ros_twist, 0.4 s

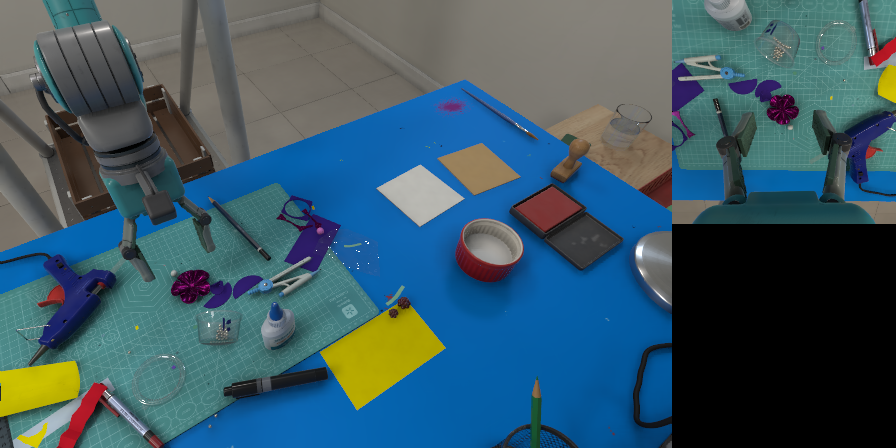R 864 -26 80, 28 0 -96, 6 -100 2, 68. Camera 1226 -34 510, -53 37 -76, 55 84 3

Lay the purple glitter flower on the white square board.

twist: {linear: {x: -0.003, y: 0.001, z: -0.064}, angular: {x: -0.01, y: 0.25, z: 0.08}}
gripper: {position: 0.068}
